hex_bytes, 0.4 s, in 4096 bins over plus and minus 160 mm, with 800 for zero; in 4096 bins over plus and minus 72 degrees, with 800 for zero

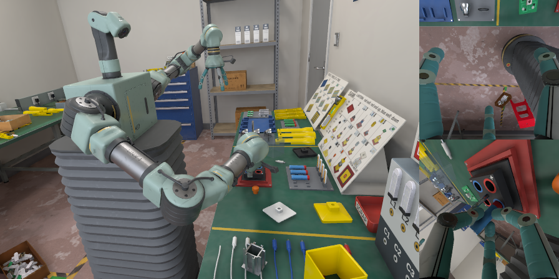R 112 459 871, 5 64 77, -89 38 -26, 16, tips 0 -18 147, 12 6 145, -13 9 146. L 16 217 1277, 0 100 0, 33 0 -94, 142, tips 0 82 147, 71 -41 147, -71 -41 147. Base. Camera 532, -3 37 93, 100 8 0

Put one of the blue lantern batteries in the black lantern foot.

80E81280D800800800FF4800800800800800800800800800800800800800800800000800800800800800800800800800800800800
